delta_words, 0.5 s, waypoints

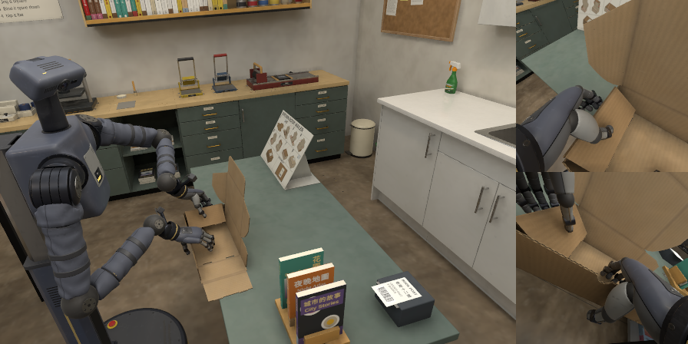R -280 853 1007, 12 98 17, 95 -16 27, 75, tips 15 2 124, 21 91 126, 4 91 124, -12 84 121, -28 88 109. L -265 793 1157, 40 89 -24, -29 -13 -95, 44, tips 17 -24 125, 20 -81 126, 4 -86 125, -13 -88 122, -27 -89 109. Base. Camera 1664, -3 47 88, 100 6 0

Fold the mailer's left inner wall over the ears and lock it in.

R right 1 down 19 near 1 tipaway 2 tipright 6 close 1t500500500i500500500m500499501r500502501l500501500 L left 6 down 13 near 5 tipaway 4 ccw 2 close 6t500496499i500501499m500502499r500502500l500502500 B500500500
